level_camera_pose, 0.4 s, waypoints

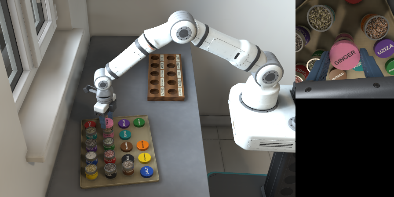R -174 1100 1246, 0 100 1, 39 -1 92, 52. Base. Camera 1196, 0 62 79, 100 0 0
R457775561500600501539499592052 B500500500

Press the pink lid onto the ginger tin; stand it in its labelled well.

R457780561500600501539500592042
